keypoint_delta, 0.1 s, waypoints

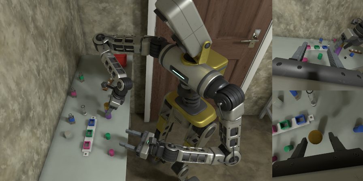R -152 890 760, -45 89 4, 10 1 99, 64. L -54 840 542, -93 0 37, 37 0 93, 60. Base. Camera 969, 0 71 71, 100 1 0

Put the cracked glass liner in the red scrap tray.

R516456499502500517498500481 L500501500500499500500499500 B500500500
